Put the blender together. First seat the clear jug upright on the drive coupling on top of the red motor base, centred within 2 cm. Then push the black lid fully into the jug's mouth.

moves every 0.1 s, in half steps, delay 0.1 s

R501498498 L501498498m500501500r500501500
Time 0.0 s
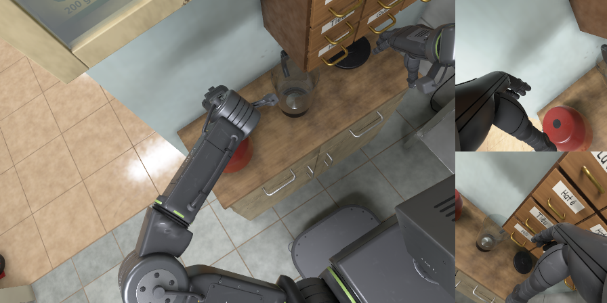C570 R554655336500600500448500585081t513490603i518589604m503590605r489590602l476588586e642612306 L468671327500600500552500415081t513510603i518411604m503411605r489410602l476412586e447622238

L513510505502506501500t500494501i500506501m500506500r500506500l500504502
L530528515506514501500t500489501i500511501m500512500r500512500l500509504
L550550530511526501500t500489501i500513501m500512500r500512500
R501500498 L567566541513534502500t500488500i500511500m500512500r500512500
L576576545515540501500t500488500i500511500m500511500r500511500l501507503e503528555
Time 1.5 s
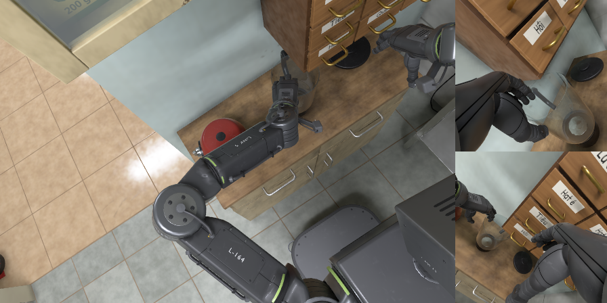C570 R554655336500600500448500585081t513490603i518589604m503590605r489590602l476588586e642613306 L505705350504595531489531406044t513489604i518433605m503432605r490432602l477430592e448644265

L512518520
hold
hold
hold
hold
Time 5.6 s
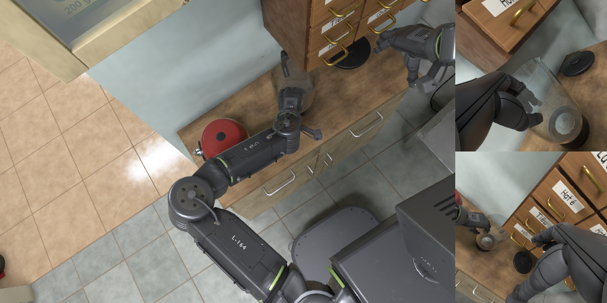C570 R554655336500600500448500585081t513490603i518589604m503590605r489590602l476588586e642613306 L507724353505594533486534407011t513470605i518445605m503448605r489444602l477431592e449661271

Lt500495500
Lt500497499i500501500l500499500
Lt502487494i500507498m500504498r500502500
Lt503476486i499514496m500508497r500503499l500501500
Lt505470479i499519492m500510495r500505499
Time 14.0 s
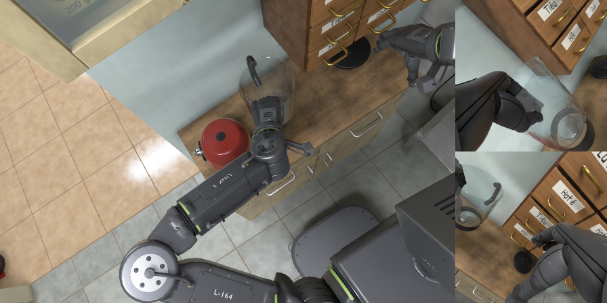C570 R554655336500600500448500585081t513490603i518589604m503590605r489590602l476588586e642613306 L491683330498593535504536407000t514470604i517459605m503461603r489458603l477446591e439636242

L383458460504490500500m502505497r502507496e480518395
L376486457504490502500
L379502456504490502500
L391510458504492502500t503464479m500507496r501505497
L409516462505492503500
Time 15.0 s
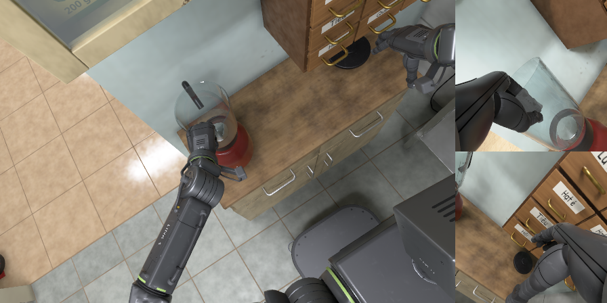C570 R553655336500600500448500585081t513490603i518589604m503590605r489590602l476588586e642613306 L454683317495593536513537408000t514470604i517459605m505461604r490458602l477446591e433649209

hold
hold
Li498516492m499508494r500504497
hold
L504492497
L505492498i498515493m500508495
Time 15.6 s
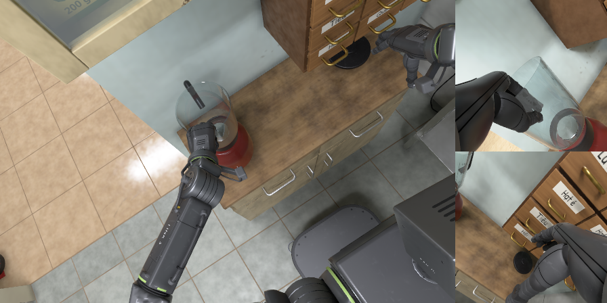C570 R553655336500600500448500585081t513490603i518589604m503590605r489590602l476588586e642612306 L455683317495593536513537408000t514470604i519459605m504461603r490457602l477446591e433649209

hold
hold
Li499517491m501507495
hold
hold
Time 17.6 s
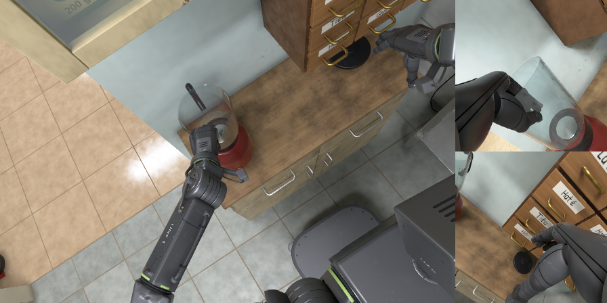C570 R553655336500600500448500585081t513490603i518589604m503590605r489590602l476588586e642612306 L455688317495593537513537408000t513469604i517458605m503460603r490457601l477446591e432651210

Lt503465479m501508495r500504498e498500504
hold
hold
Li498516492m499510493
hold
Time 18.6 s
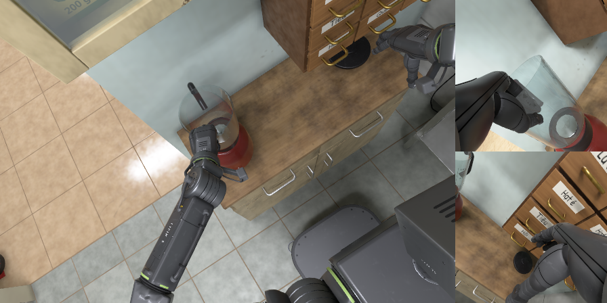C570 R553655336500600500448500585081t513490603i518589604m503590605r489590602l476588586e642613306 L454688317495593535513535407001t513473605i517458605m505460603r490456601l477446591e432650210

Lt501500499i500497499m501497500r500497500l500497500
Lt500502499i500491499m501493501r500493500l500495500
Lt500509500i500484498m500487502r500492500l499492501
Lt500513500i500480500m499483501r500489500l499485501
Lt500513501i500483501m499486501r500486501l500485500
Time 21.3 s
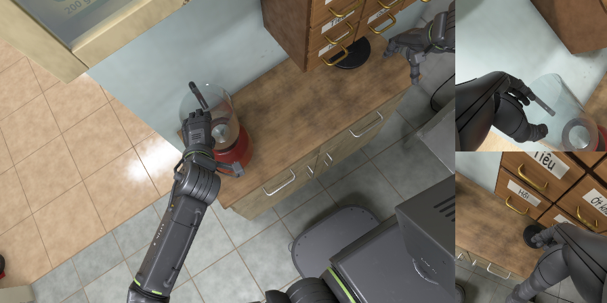C570 R566681349501596472463527589081t513490603i518589604m503590605r489590602l476588586e647626317 L455673317495593536513537408040t513487604i517434605m504434605r490434602l477432592e433646209

R558608550479516498500 L508470446
R559608548482514500500 L509486430
R559606546487512503500 L508494423500504500500
R562606545493510505500 L504498421498508499500
R561606547500508509500e537590494 L499500423498514499500
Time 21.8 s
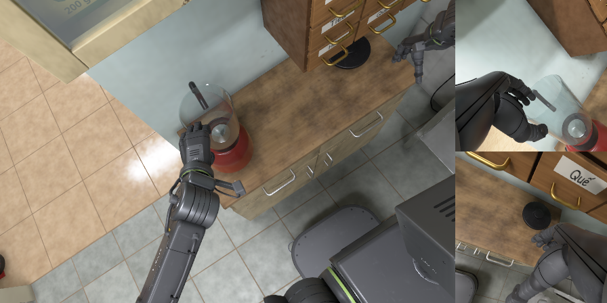C570 R578704360497590458472540587081t513490603i518589604m503590605r489590602l476588586e652641322 L456668305495593537512537408040t513487604i517434605m504434605r490434602l477432592e435650200

R552608551507508513500 L494500425498520499500
R538606558512510515500 L490500427500524500500
R515600568520512517500 L488500431500526500500
R494590578525516517500e504670497 L486500435500526500500
R471580586530520520500 L486500439498526499500
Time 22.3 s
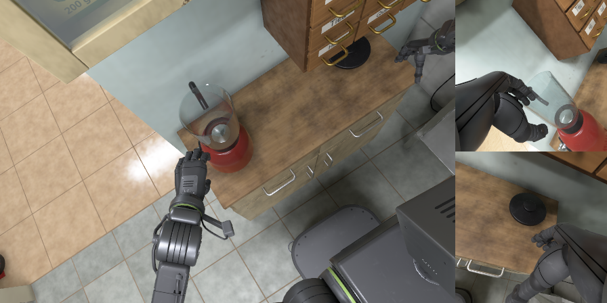C570 R586726372485592463474532591081t513490603i518589604m503590605r489590602l476588586e658660322 L455668290500593537498537407040t513487604i517434605m504434605r490434602l477432592e438664186

R454570591533522519500 L485500441498526499500
R437562592533522519500 L485500445500526500500e517546480
R429554590534522517500 L486500448500524500500e514540485
R427546586534522517500 L487500455500520500500
R429540581532522516500 L489500461498518499500
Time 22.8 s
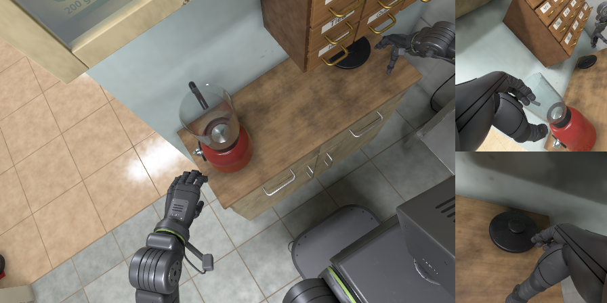C570 R575741392468594487486509599081t513490603i518589604m503590605r489590602l476588586e650696323 L452668278507593536481537409040t513487604i517434605m504434605r490434602l477432592e442674179

R439534570528520515500 L492500467498514499500
R453526557523516512500 L496500473500512500500
R471516535516510508500 L498500481
R486506518
hold
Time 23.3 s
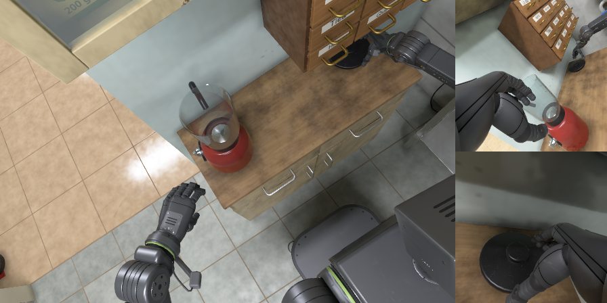C570 R564748405460591505497493600081t513490603i518589604m503590605r489590602l476588586e636711325 L450668273510593536473537411040t513487604i517434605m504434605r490434602l477432592e444678177

hold
hold
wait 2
R504498497
R504496497
hold
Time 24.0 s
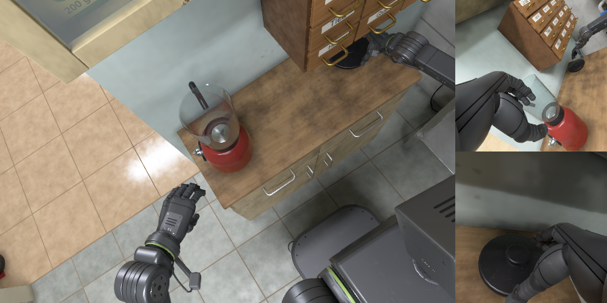C570 R564748406459591507497491600081t513490603i518589604m503590605r489590602l476588586e635712325 L450668272511593535473537411040t513487604i517434605m504434605r490434602l477432592e445678177

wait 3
Rr500499500
Ri501500500m501500500r500483501l501493503
Ri502500500r501456489l503469505
Rm502500500r502447464l506449489
Rr502463455l505454465
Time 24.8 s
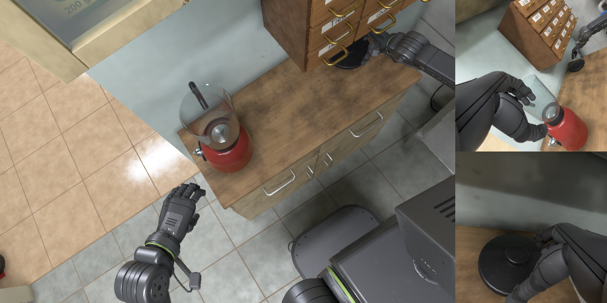C570 R564747406459591507497491600081t513490603i519589604m504590605r490559599l478569591e635712325 L450668273511593535473537411040t513487604i517434605m504434605r490434602l477432592e445678177

Rr501486465l504476460
Rl501496475
Rr500500496l500501491
R499502502t500502501i500495501m500497500r500500498
R487510516504500500500t500508501i500492501m500492500
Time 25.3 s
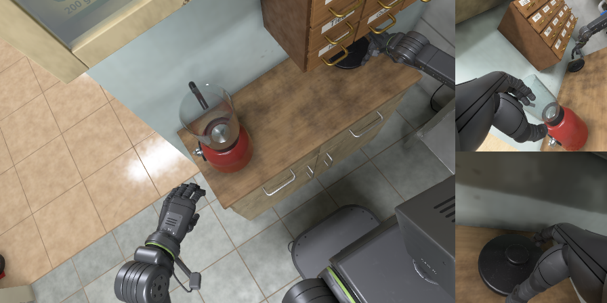C570 R564747406459591507497491600081t513489603i520589604m505590605r491533556l482533551e635712325 L450668272511593535473537411040t513487604i517434605m504434605r490434602l477432592e445678177

R476520535509500500500t500510501m500489500l500500499
R466528548t500507500i500495500m500495500
R463530551t500501500i500499500m500499500
R474526538495500502500t500509501i500494501m500496500r500501499l500500499
R486518522488500501500t500501500i500499500m500498500r500501500l501500500
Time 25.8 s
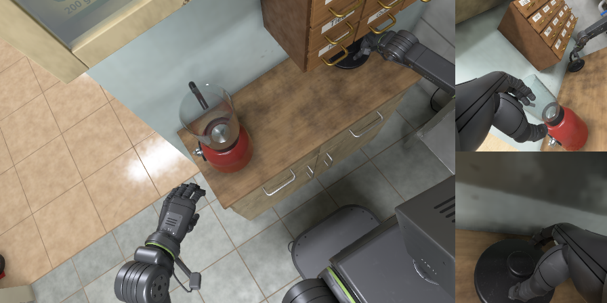C570 R559752413459591510497488599069t513499604i520580605m505581605r491533555l482533550e627714328 L450668273510593535473537411040t513487604i517434605m504434605r490434602l477432592e445678177

R498512508482500500500l501500500
R501508503482500500500r500500501
R502508501
R500510500494500499500
R501508498
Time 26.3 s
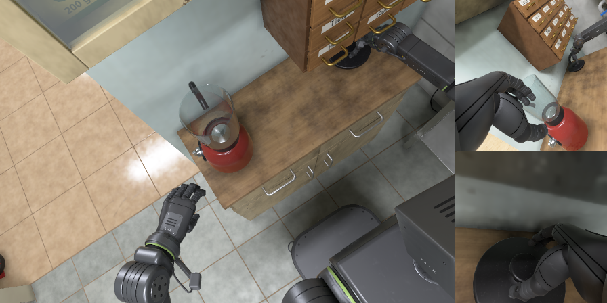C570 R557755416459591500497499600066t513500604i520579605m505579605r492534555l483533550e621713332 L450668272510593535473537411040t513487604i517434605m504434605r490434602l477432592e445679177

hold
hold
hold
Rt500504500i500497500m500497500
Rt500510500i500492500m500492500
Rt500513500i500488500m500488500
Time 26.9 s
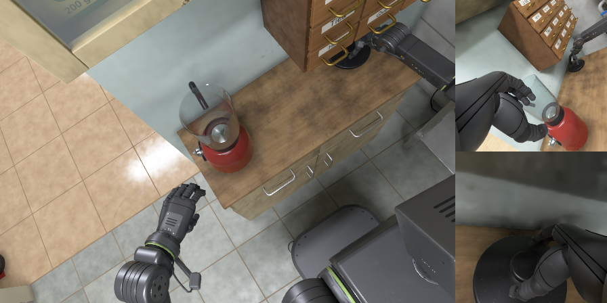C570 R557756416460591499497500600063t513502604i520577605m505577605r492534556l483533550e621713332 L450668272511593535473537411040t513487604i517434605m504434605r490434602l477432592e445678177

Rt500513500i500488500m500488500
Rt500507500
Ri500501500m500499499r500500499
R501500498t500512499i500498500m500497499r500500498l500500498
Rt501519497i499495499m500494498
R502498496t501517497i499493499m500492498r500500497l500500498
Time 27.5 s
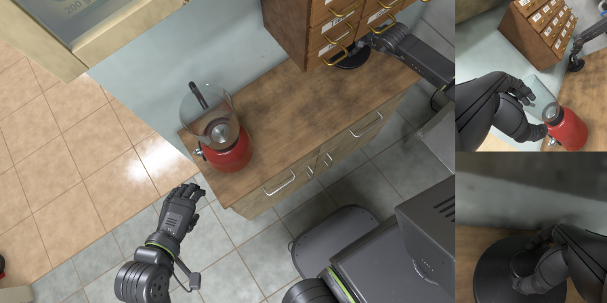C570 R557756416460591499497500600046t513510605i520569606m505570605r492534555l483533550e621713332 L450668272511593535473537411040t513487604i517434605m504434605r490434602l477432592e445678177

R510490489t501518497i499490499m500488498l500500498e508504493
R519482481r500500498
R530478468r500500498l501500498
R536482460i499495500m500487497r500500498
R528486467499500502500
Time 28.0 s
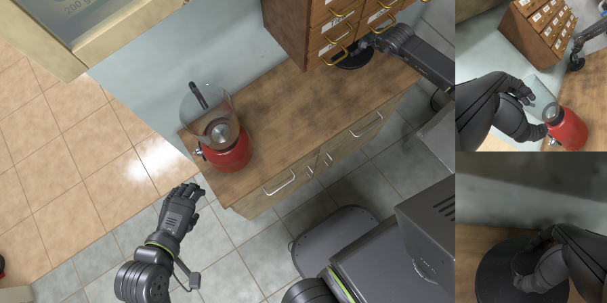C570 R560754412460591499497499600042t513513604i520564605m505570606r492534551l482533546e627713329 L450668273511593535473537411040t513487604i517434605m504434605r490434602l477432592e445678177

Rt501518497r500500498l500500498
R505496494
hold
hold
Ri500496499r500501499l500501499
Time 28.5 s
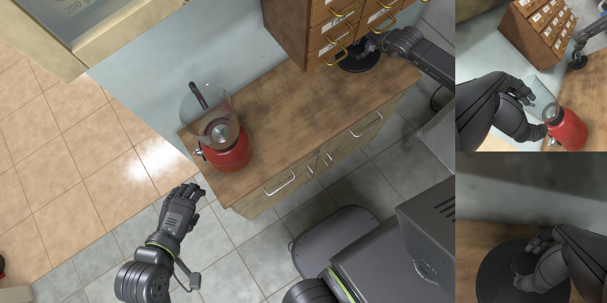C570 R563753409459591499497500600042t513513604i520564606m505570606r492533549l482533544e630712328 L450668273511593535473537411040t513487604i517434605m504434605r490434602l477432592e445678177

R499494484498498499500
R495488457495496497500
R490480427490492497500
R486474401487488495500t500517497r499501499l500501499
R481470384484486496500
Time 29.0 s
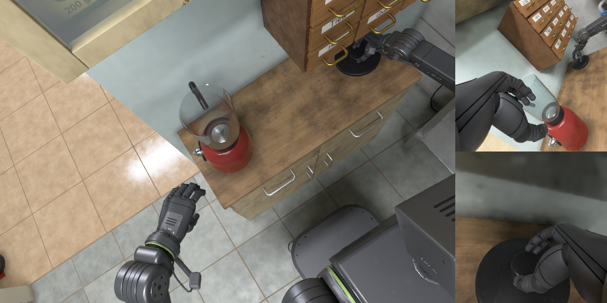C570 R561751402460592495495503600042t513513604i520564605m505570606r492534548l482534543e635711326 L450668273511593535473537411040t513487604i517434605m504434605r490434602l477432592e445678177

R481468375482484495500e540484482
R481468371480484494500e535484484
R479468370480482494500
R476466371479482496500
R473462372479484496500e520466508
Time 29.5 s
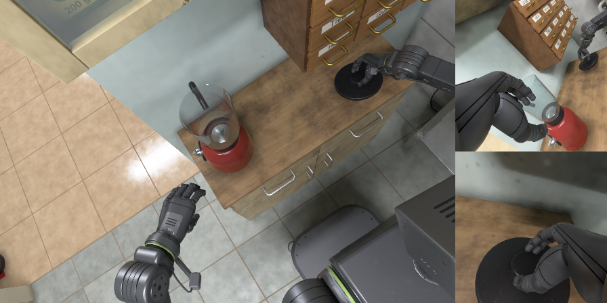C570 R558745378464592482486514598042t513513604i520564605m505570606r491535547l482535543e641708323 L450668272511593535473537411040t513487604i517434605m504434605r490434602l477432592e444678177

R467458375479484498500e515452523
R462454382479484498500e504446536
R451448390478484500500e483454545
R441440400479486502500e463468551
R427430418478488504500e443476558
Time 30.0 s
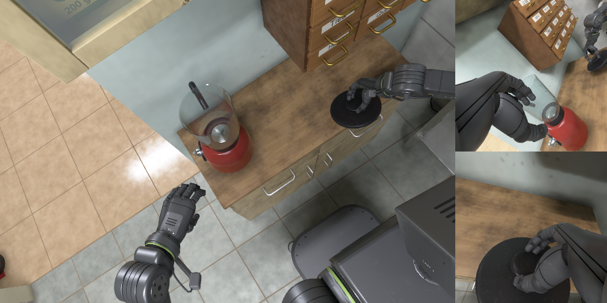C570 R549735349469588464474529592042t513513604i520564605m505570606r491535547l482535543e642699329 L450668272510593535473537411040t513487604i517434605m504434605r490434602l477432592e444678177

R418420436478490507500e429474565
R419408452482494509500e426462565
R432396461486500511500e438444560
R453384465488506514500e455426549
R474374464490510515500e478410538
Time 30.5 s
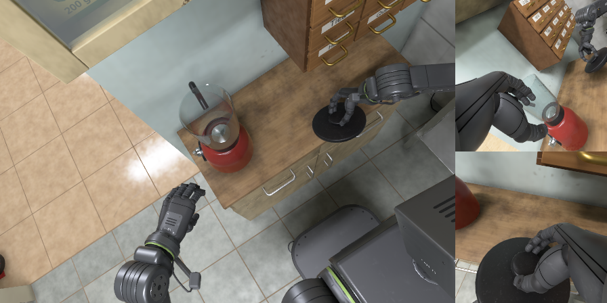C570 R533717337467581452469539587042t513513604i520564605m505570606r491535547l482535543e628690342 L450668273511593535473537411040t513487604i517434605m504434605r490434602l477432592e445678177

R491368464494514517500e498400526
R507366465496516516500e515392514
R517368466498518517500e521392502 L503498499
R522368466499518515500e523394494 Le498498504
R511368470502516514500e510396494
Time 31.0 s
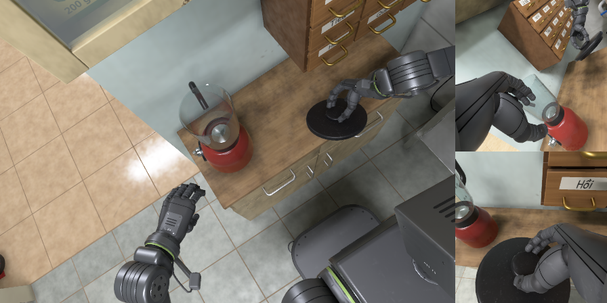C570 R531690330452575454474538589042t513513604i520564605m505570606r491535547l482535543e630668345 L450668272511593535473537411040t513487604i517434605m504434605r490434602l477432592e445678177

R493370474506514514500e491394495
R462380483512506513500e465394502
R430398491518498509500e435392505
R401426501521490506500e415394504
R383452510526484502500e403404500
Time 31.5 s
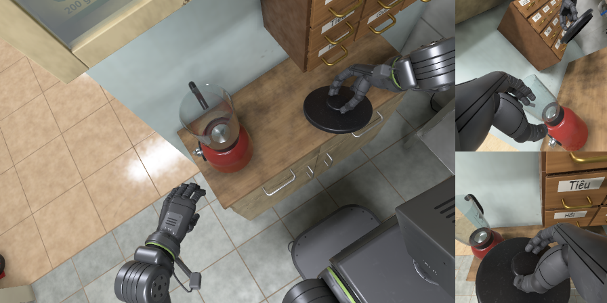C570 R527666327443573461477531592042t513513604i520564605m505570606r491535547l482535543e625650345 L450668273510593535473537411040t513487604i517434605m504434605r490434602l477432592e444678177

R374474518527480500500e392428501
R370488521528478498500e384454503
R368496525526478498500e379474503
R368500525526478498500
R371500524526478498500
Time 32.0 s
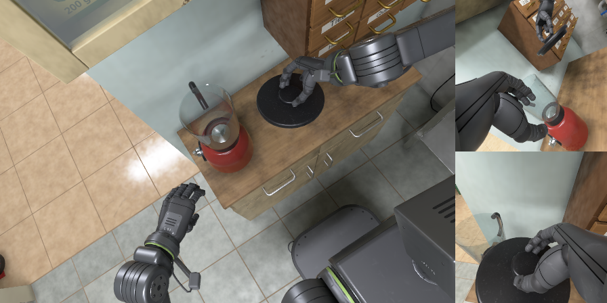C570 R500660330450580468464515592042t513513604i520564605m505570606r491535547l482535543e602635346 L450668273510593535473537411040t513487604i517434605m504434605r490434602l477432592e444679177

R376502522526478498500
R389500520523480498500
R407502515519482498500
R435500512513488500500
R466500505
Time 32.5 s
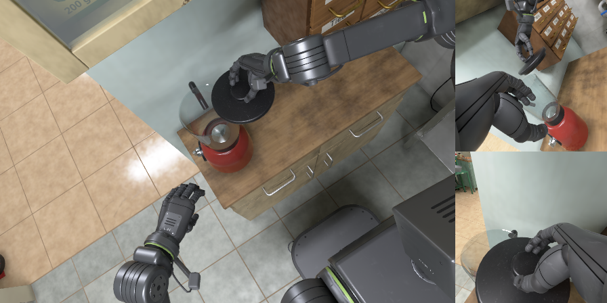C570 R473661335458587475449500586042t513513604i520564605m505570606r491535547l482535543e576634343 L450668272511593535473537411040t513487604i517434605m504434605r490434602l477432592e444679177

R489500503
hold
hold
hold
R475502492
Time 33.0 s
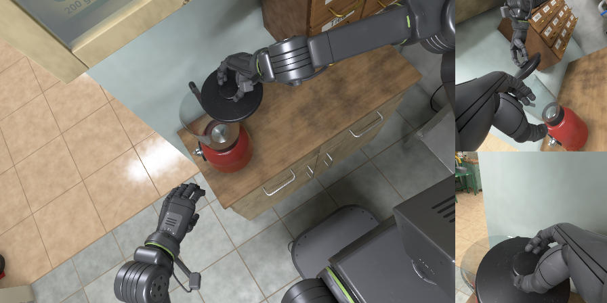C570 R470661336457587476448498585042t513513604i520564605m505570606r491535547l482535543e575635343 L450668272511593535473537411040t513487604i517434605m504434605r490434602l477432592e444679177

R445506485
R419510479
R411514477
R427518481
R450520488
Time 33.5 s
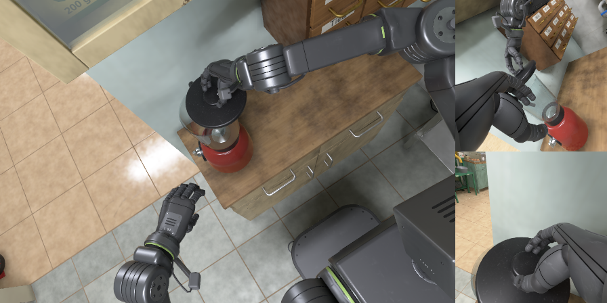C570 R458663334458587476448498585042t513513604i520564605m505570606r491535547l482535543e563636338 L450668272511593535473537411040t513487604i517434605m504434605r490434602l477432592e444679177

R477514493501500503500
hold
hold
hold
hold
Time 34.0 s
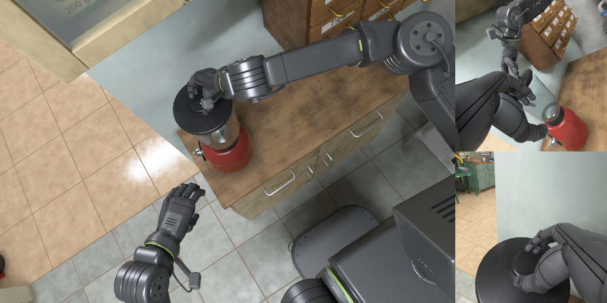C570 R451666332457587476448498585042t513513604i520564605m505570606r491535547l482535543e557638335 L450668273510593535473537411040t513487604i517434605m504434605r490434602l477432592e444679177

R503500499
R504504500
R504508500
R504510500
R503512499
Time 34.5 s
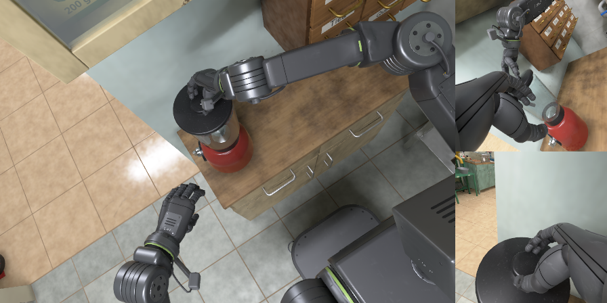C570 R451667332457587476448498585042t513513604i520564605m505570606r491535547l482535543e557638336 L450668272511593535473537411040t513487604i517434605m504434605r490434602l477432592e444679177

R503512499
R503512499t502517497i498496500r500501500
R504512500
R505512498
R505512498
